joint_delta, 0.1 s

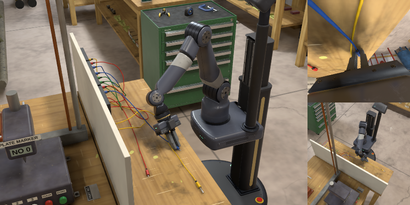R joints -22 29 96 41 62 -112, 392 273 16, -21 54 -81, -93 -37 0, 11. Torso joints 426. Base. Camera 890 1478 1051, -27 -80 -53, -94 33 -3

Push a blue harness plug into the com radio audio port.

R499501501496497503489 B500500500
